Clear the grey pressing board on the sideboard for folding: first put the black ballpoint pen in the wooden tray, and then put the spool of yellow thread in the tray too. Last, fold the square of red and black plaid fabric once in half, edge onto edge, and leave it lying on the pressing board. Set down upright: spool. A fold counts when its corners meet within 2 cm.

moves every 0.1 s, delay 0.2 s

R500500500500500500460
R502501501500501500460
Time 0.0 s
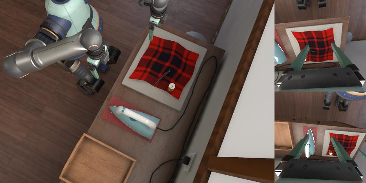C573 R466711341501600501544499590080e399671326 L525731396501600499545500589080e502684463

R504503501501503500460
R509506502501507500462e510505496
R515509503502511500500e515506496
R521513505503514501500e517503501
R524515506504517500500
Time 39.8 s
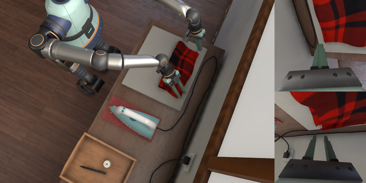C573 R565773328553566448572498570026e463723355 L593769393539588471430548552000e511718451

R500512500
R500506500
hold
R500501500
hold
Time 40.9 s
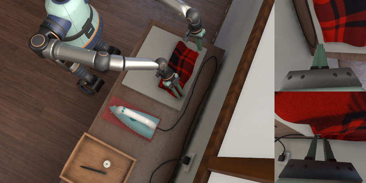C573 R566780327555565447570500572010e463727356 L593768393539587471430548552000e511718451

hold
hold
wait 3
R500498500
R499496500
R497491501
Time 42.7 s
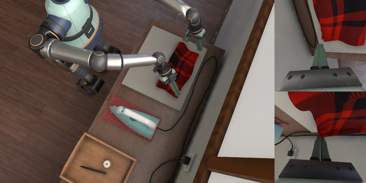C573 R560774329550565442576500565002e462718352 L593768393539587471430548552000e511718451

R502510498
R502507498
R501505499
R501503500
hold
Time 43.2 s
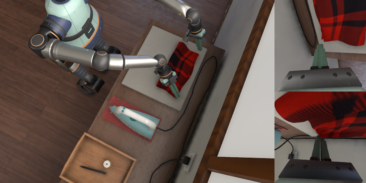C573 R561779328549565441577500564002e463723354 L593768393539587471430548552000e511718451

hold
hold
L500501499500500500522
L499502498
L497505496499500499500
L496507495498500498500
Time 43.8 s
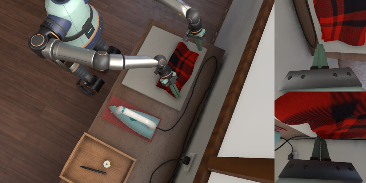C573 R561780328549565442577500564002e463723354 L593769392539587471429548552005e511719450

L496508494
L497509493499500498500
L498511493
L502511495
L504510495
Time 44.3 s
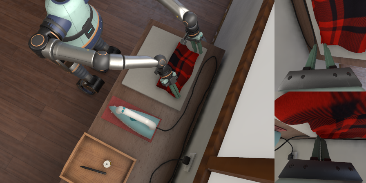C573 R561780328549565442577500564002e463723354 L592773389542586469431552551022e513719454

L504509496
L503507498
L502504499
L501502499
hold
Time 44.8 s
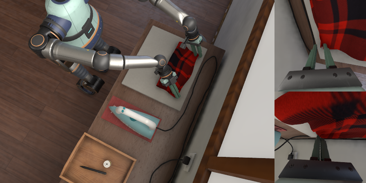C573 R561780328549565441577500564002e463723354 L593778387542586469431552551022e511724448

hold
hold
L500501501500500500478
hold
L499502501
